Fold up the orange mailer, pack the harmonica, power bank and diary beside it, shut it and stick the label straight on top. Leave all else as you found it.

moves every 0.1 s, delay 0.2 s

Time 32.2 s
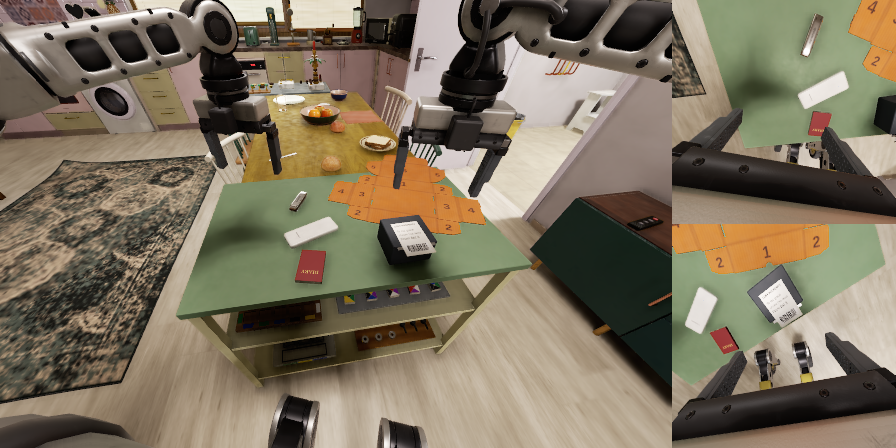C543 R545551326500600500598500481110e598507278 L460556352500600500598500481110e410512301

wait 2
R497500499500501501500
R493501498499502503500
R489501496498503505500e500498499
R485501495497504508500e500495498
R480500493497505510500e500497499
R476500492496507512500e501498499
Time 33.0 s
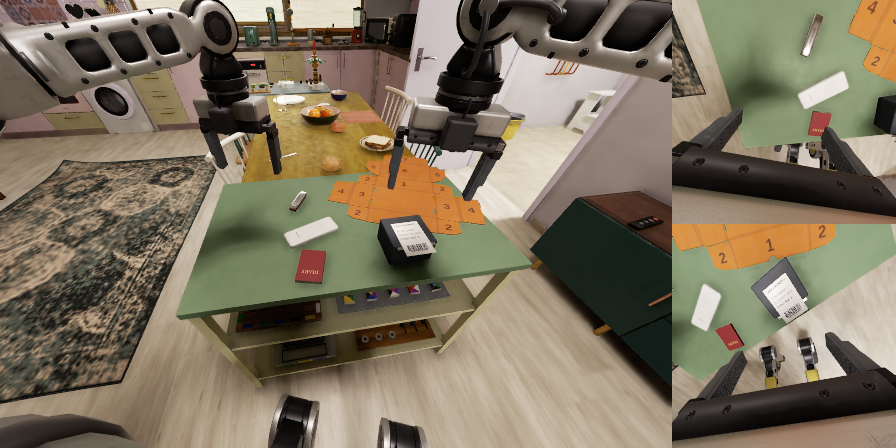C543 R540552324493600498597507476110e598506278 L460556352500600500598500481110e410512301

R473499490494509513500e500497499
R469497489492511515500e500496498
R466495488491513517500e500496498
R464491488489516518500e501495497
R462487488487518519500e500495498
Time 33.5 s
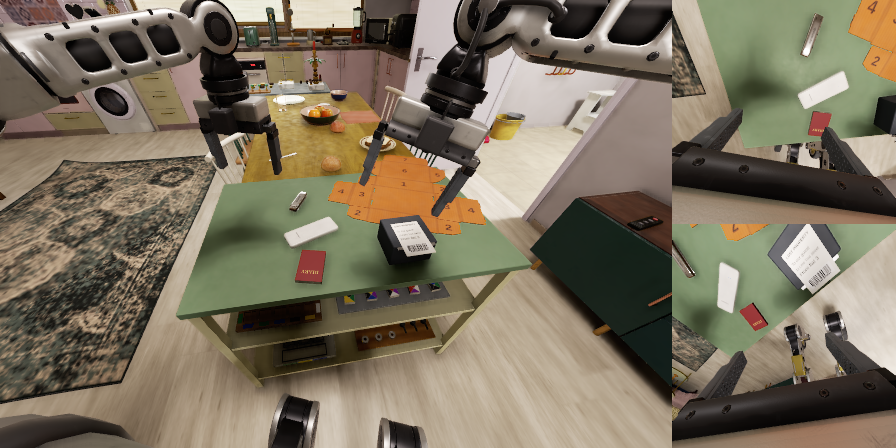C543 R527551320470595491588524460110e598505278 L460556352500600500598500481110e410512301

R461484490484520520500e500495498
R462480493481523521500e501495497
R463476497479525521500e500494497
R465473503476528521500e500494497
R469471509473530520500e500494497
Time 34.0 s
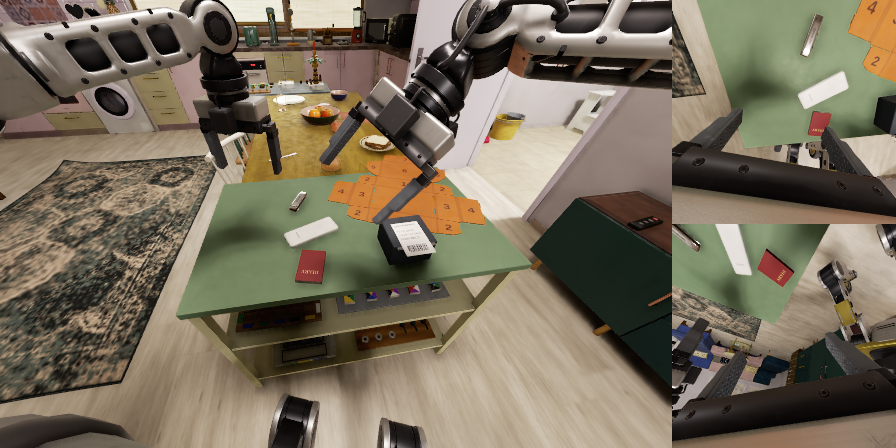C543 R507543315434573485555534424110e598502276 L460556352500600500598500481110e410512301

R475472516470532520500e501494496
R481473523468534520500e501494496
R488476531466536520500e501494496
R496482538464538519500e500493496
R501494540463539517500e498493497
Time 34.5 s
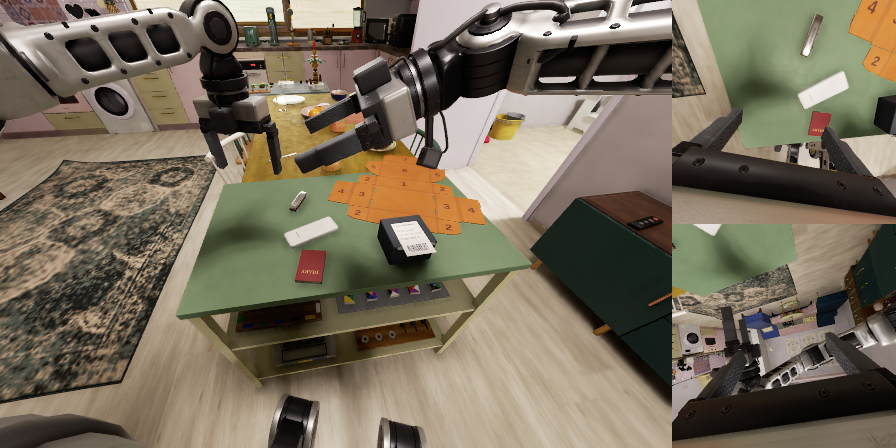C543 R493528323408539503494493400110e598498275 L460556352500600500598500481110e410512301

R503507535463538515500e496494499
R507507531462538517500
R517495532460539523500
R528485532460539529500
R535484529461538532500e512502493
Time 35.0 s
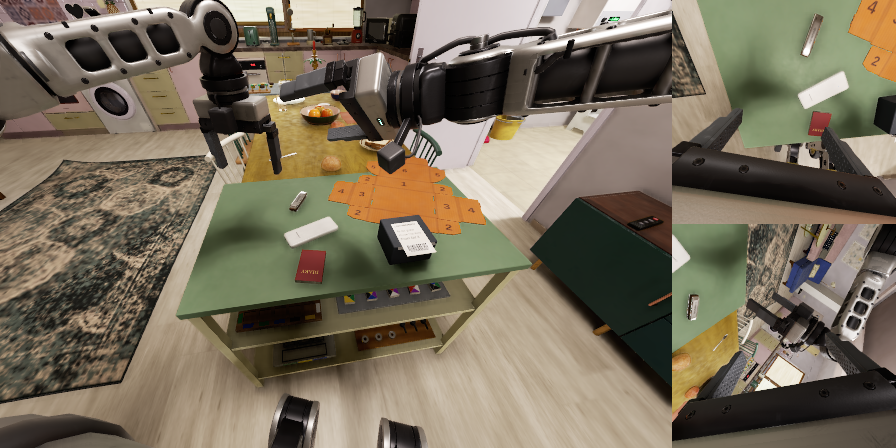C543 R496526344418526551452421463110e597495273 L460556352500600500598500481110e410512301

R538489523461537533500e511501492
R539493518463536534500e511501492
R540500512464535534500e511502492
R539505505466534532500e510501492
R539511499467534531500e510502492
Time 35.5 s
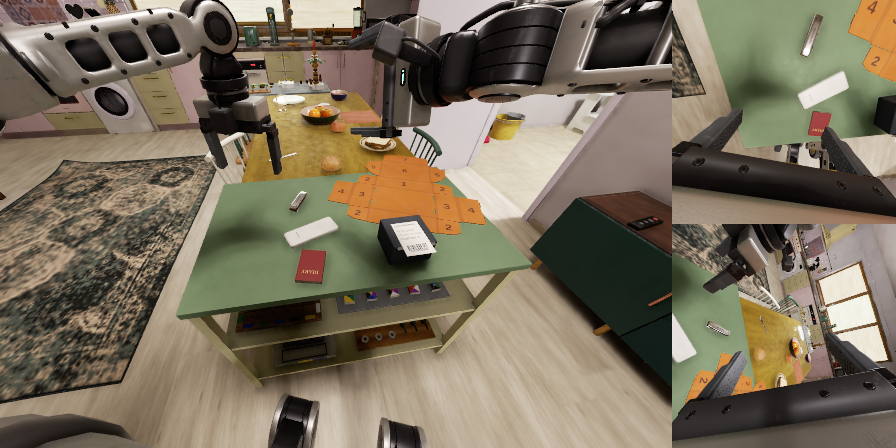C543 R514521354444529577504408538110e602495270 L460556352500600500598500481110e410512301

R540517494468534529500
R543528489468535525500
R546539484467536521500
R546545478468535516500
R542545472470532512500
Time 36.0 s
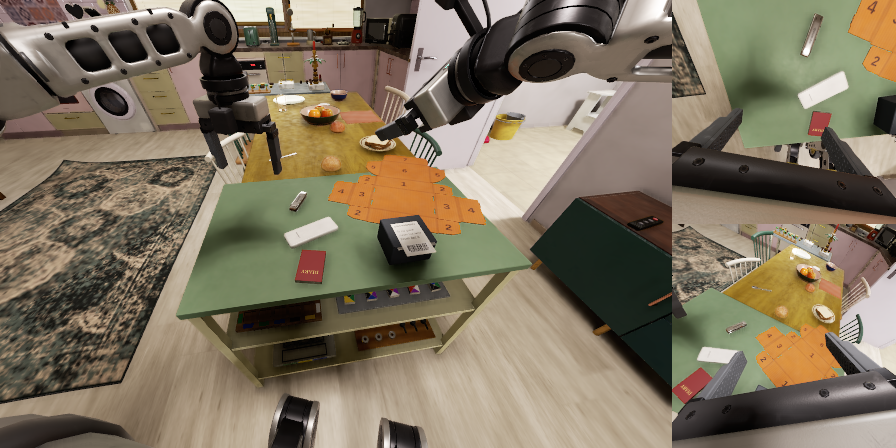C543 R539533350477560576580467550110e609498265 L460556352500600500598500481110e410512301

R537540468472529509500e510511496
R531534466474526507500e509512497
R527529466477523505500e507510497
R522523468480521503500e506507496
R518518470482518502500
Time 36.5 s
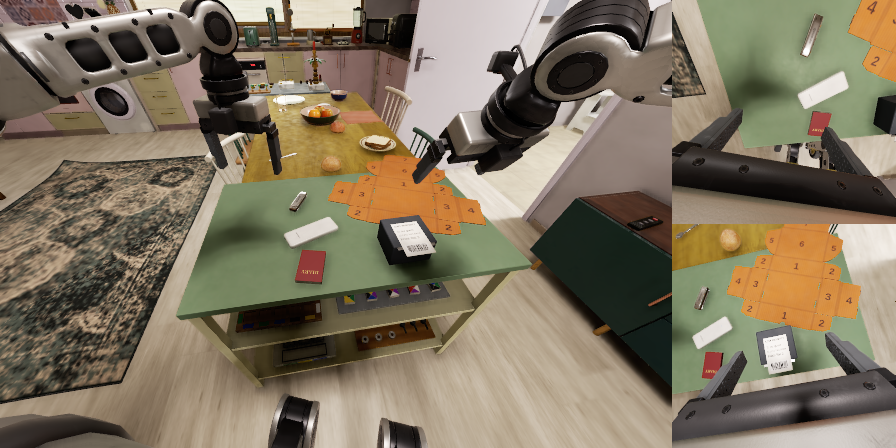C543 R556552335495587548599498513110e613502263 L460556352500600500598500481110e410512301

R514514474485515501500
R511511478488512501500
R508508482490508500500
R506505488493506500500
R503502494496503500500
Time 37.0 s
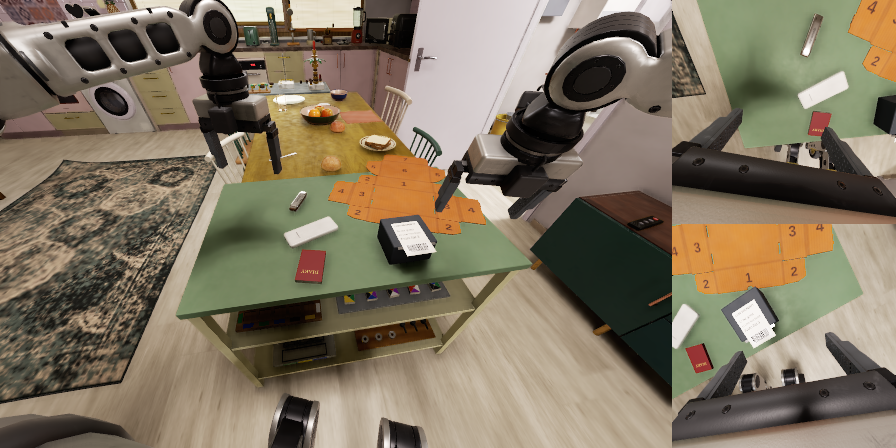C543 R565560320503598521599501484110e616505260 L460556352500600500598500481110e410512301

hold
R500500500500500500500
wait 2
B500500498
B500500492
B500500484
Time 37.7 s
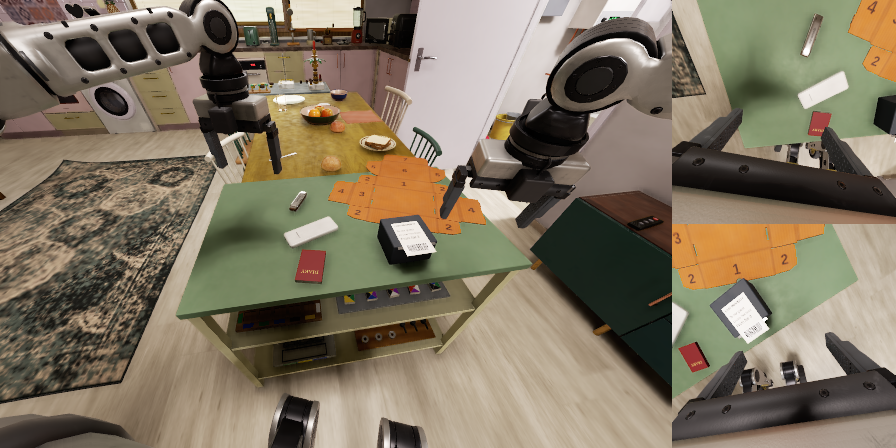C543 R565561319503598517598500481110e616505260 L460556352500600500598500481110e410512301

B500500475
R501500499 L501500500 B500500467
B500500459
B500500452
B500500445
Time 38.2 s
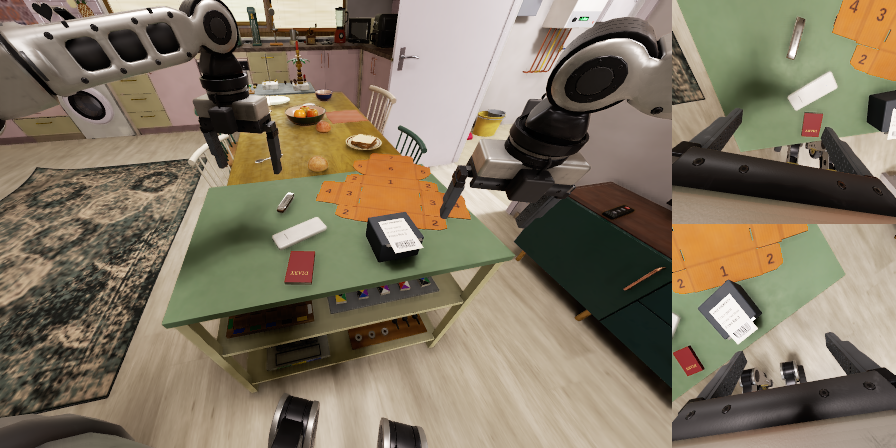C543 R565561318503598517598500481110e617505260 L460556352500600500598500481110e410512301

L501500500 B500500439
B500500433
R501500500 B500500428
B500500423
B500500420
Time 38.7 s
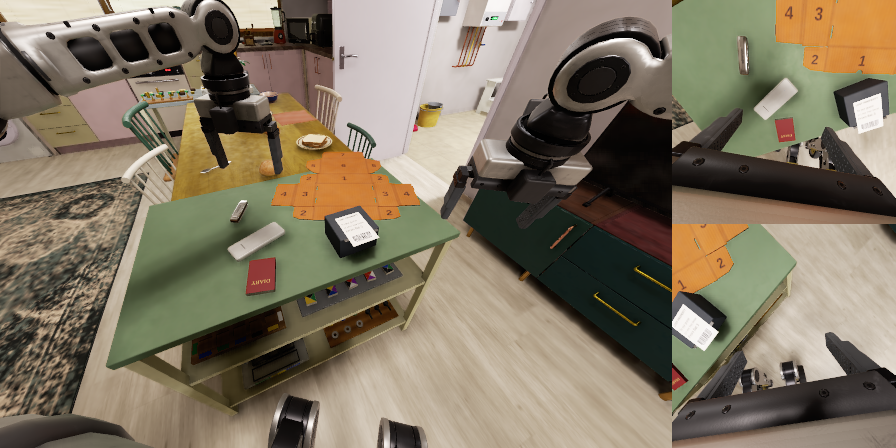C543 R566561318503598517598500481110e617505260 L461556352500600500598500481110e410512301

B500500418
B500500417
B500500416
B500500416
B500500417
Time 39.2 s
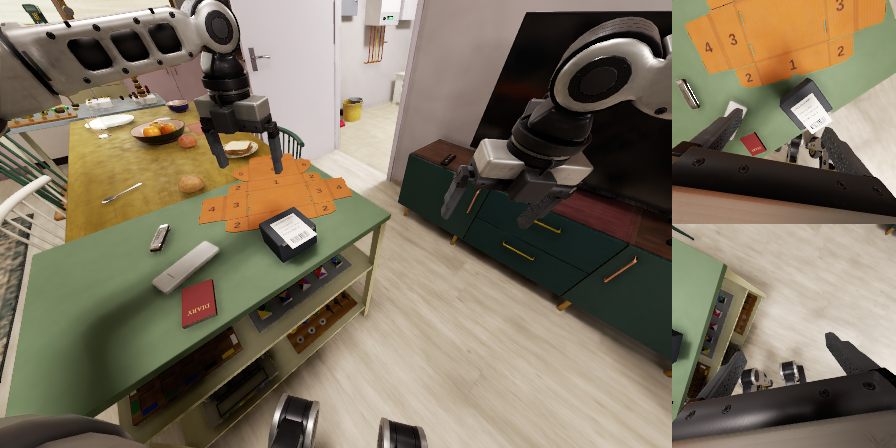C543 R566561318503598517598500481110e617505260 L461556352500600500598500481110e410512301

B500500420
B500500423
B500500426
B500500430
B500500436
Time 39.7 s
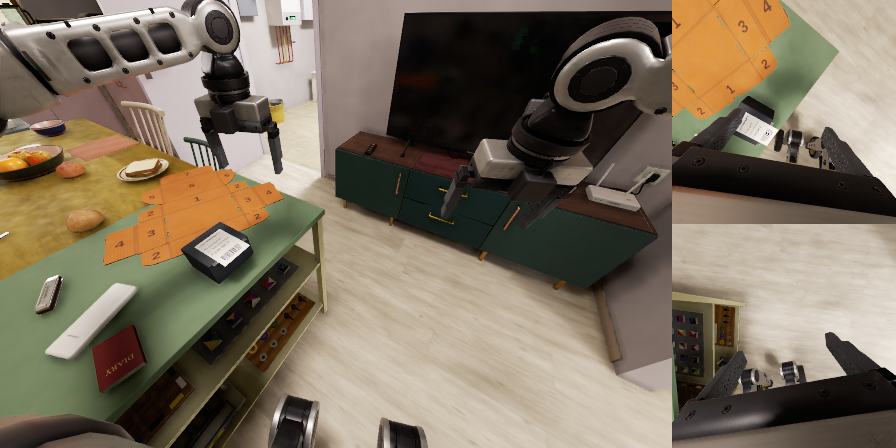C543 R566561318503598517598500481110e617505260 L461556352500600500598500481110e410512301

B500500442
B500500449
R499500500 B500500456
L499500500 B500500463
B500500471
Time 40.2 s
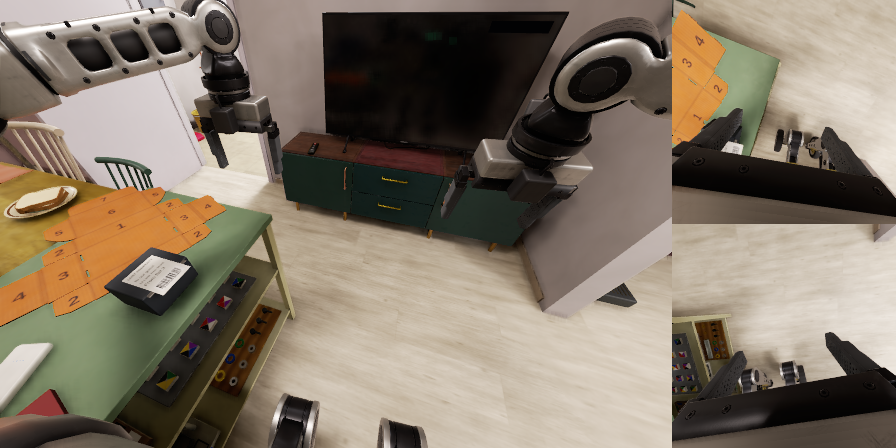C543 R566561318503598517598500481110e617505258 L461556352500600500598500481110e412512303

B500500480
B500500489
R499500501 L499500500
hold
hold
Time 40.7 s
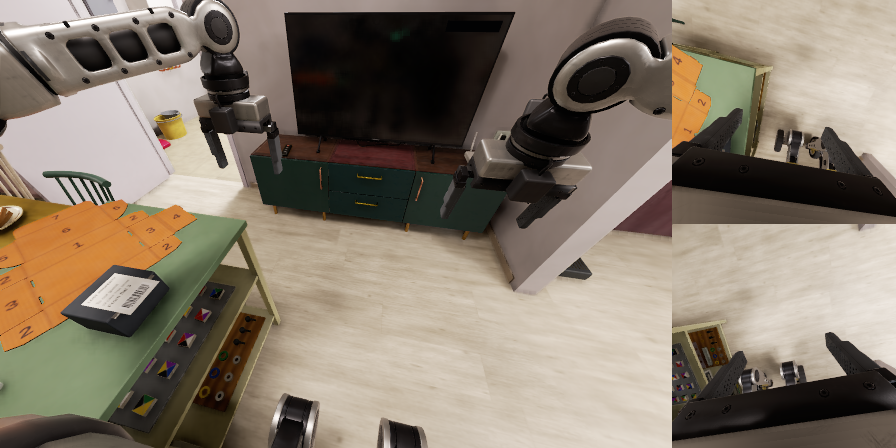C543 R566561318503598517598500481110e616505260 L460556352500600500598500481110e410512301

hold
hold
B504500500
B511500500
B522500500
B532500500
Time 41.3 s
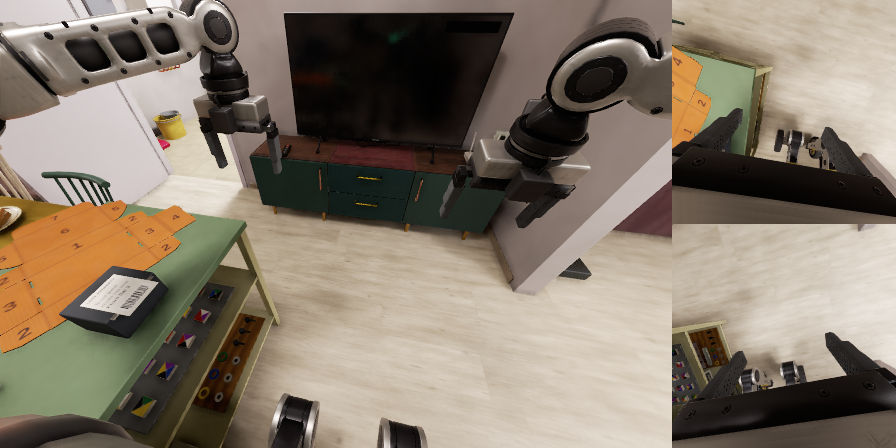C543 R565561319503598517598500481110e616505260 L460556352500600500598500481110e410512301

B541500500
B548500500
B555500500
B561500500
B565500499
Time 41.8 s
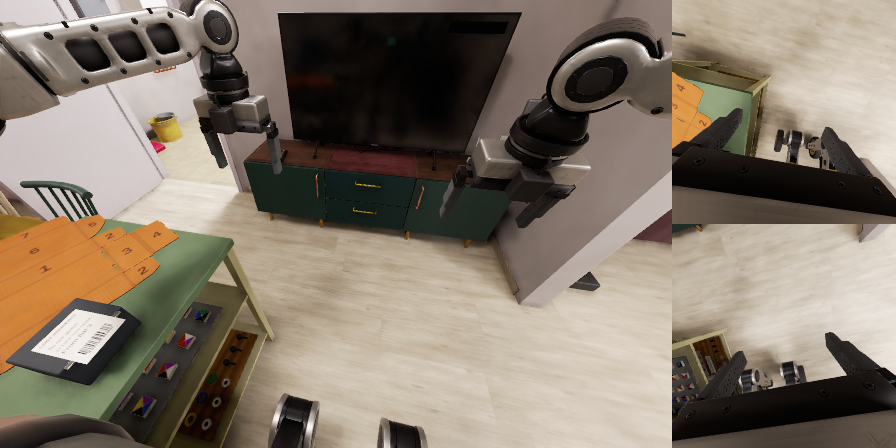C543 R565561319503598517598500481110e616505257 L460556352500600500598500481110e410512298

B568500499
B569500500
B570500500
B568500500
B566500500
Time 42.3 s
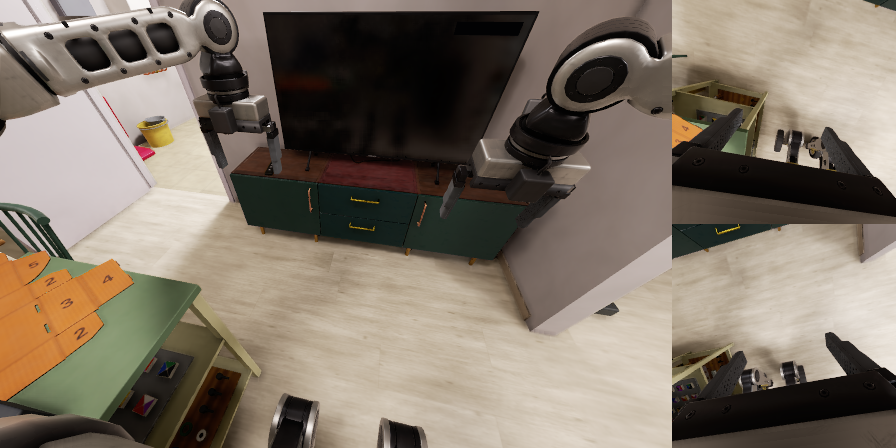C543 R565561319503598517598500481110e616505260 L460556352500600500598500481110e410512301

B561500500
B556500500
B549500500
B542500500
B533500500
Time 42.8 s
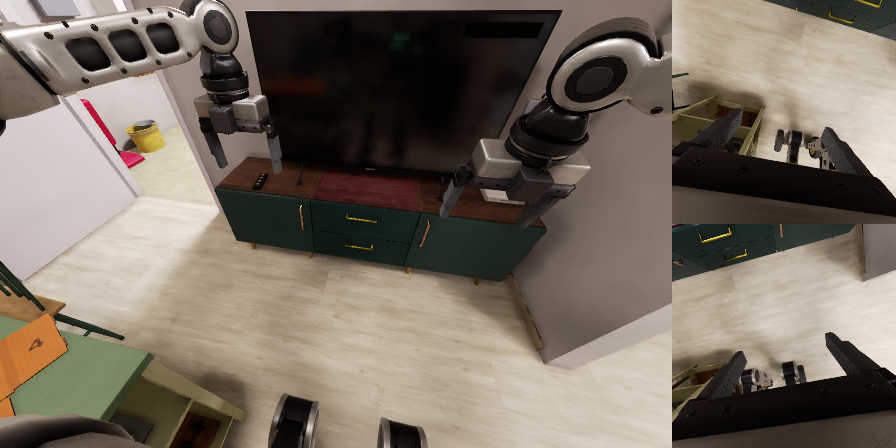C543 R565561319503598517598500481110e616505260 L460556352500600500598500481110e410512301

B524500500
B514500500
hold
B500500504
B499500511
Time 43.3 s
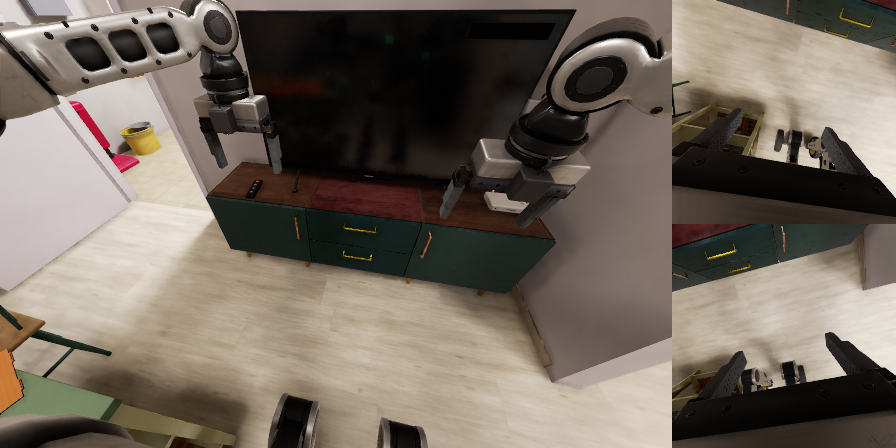C543 R565561319503598517598500481110e616505260 L460556352500600500598500481110e410512301

B500500518
B501500525
R499500500 L499500500 B501500532
B500500538
B500500544
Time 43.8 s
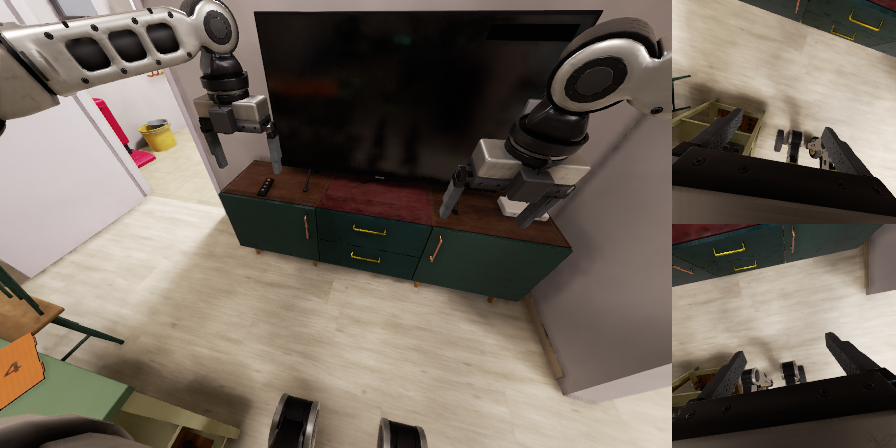C543 R565561319503598517598500481110e617505259 L460556352500600500598500481110e411512302

B500500550
R500500501 L499500500 B500500556
B500500561
B500500566
B500500570
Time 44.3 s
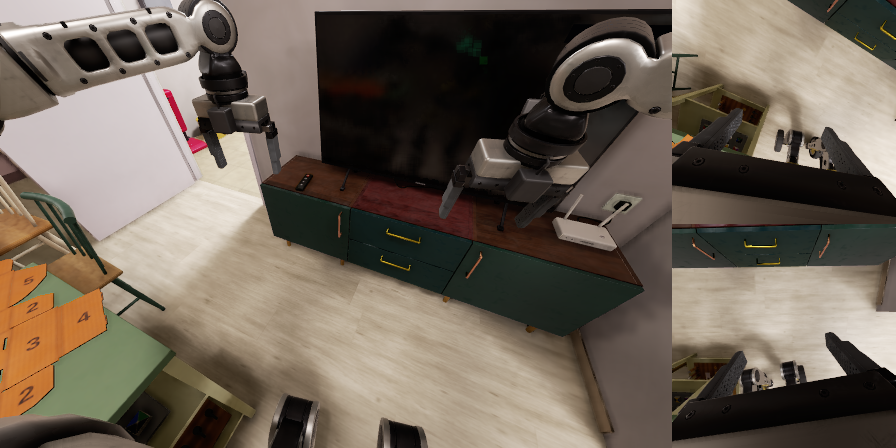C543 R565561319503598517598500481110e616505261 L460556352500600500598500481110e410512301

R499500500 B500500574
B500500578
B500500581
B500500582
B500500584
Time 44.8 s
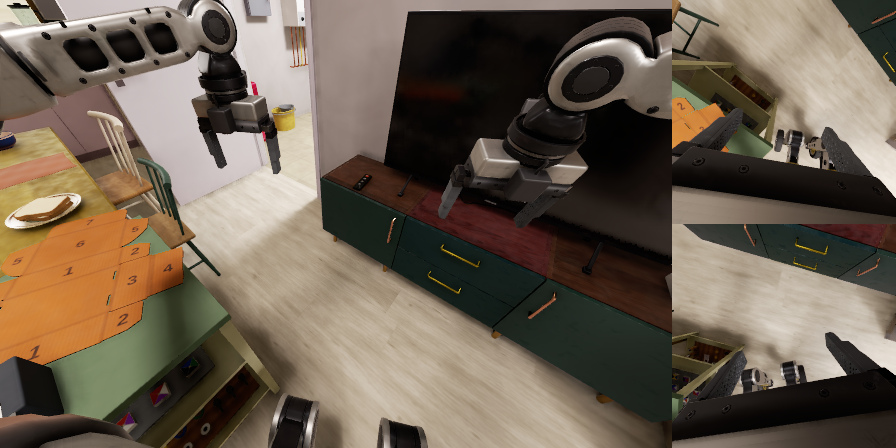C543 R565561319503598517598500481110e616505261 L460556352500600500598500481110e410512301

L500500499 B500500585
B500500586
B500500586
B500500586
B500500584
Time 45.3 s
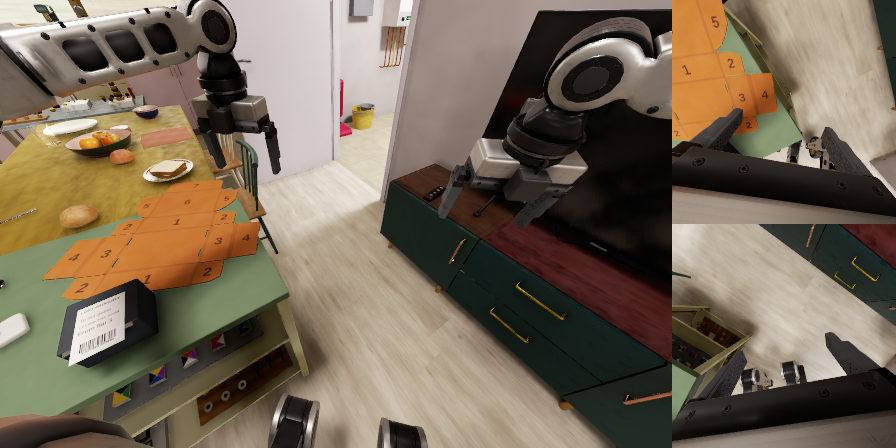C543 R565561319503598517598500481110e617505257 L460556352500600500598500481110e412512304

B500500582
B500500580
B500500578
B500500575
B500500570
